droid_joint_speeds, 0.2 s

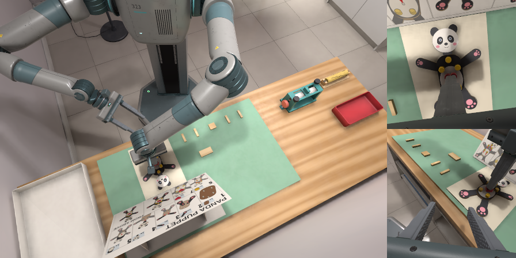R joints 87 54 -114 132 -130 24 25, 488 -75 86, 25 73 -64, 95 -32 0, 70. L joints 103 8 -126 82 -70 59 91, 647 12 53, 0 -1 -100, 45 -90 0, 0. Torso joints 680. Base. Camera 893 181 1005, -39 0 -92, -4 100 1

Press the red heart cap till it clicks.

[0.01, -0.01, -0.01, -0.02, 0.02, -0.02, -0.01, 0.45, -0.13, -0.03, -0.04, -0.07, -0.07, -0.08, 0.00, 1.00, 0.000, 0.000, 0.000, 0.00]
